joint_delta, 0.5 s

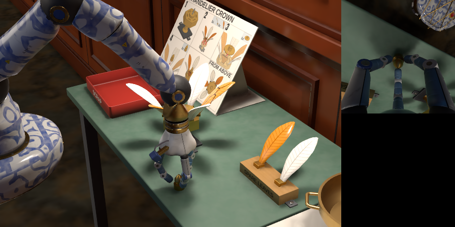R joints 48 42 20 103 -23 38 -102, 454 -252 831, 0 -1 -100, 5 100 -1, 31, tips 0 -23 146, 20 12 146, -20 12 146. Torso joints 526. Base. Camera -54 -1323 1694, 36 79 -49, 90 -44 -4

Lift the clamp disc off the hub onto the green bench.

R521385553473560639472511t500494500i505502501m495503501 B500500500
